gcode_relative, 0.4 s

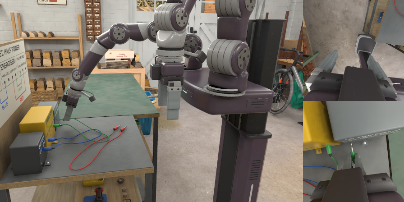R 633 -275 61, 34 2 -94, 5 -100 0, 13. L 277 308 303, 0 0 -100, 0 -100 0, 94. Base. Camera 427 898 517, -17 -94 -31, -98 17 2

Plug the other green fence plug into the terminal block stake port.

T1 G91 G1 X9.6 Y0.1 Z0.1 A0.0 B0.0 C0.0 S0.4
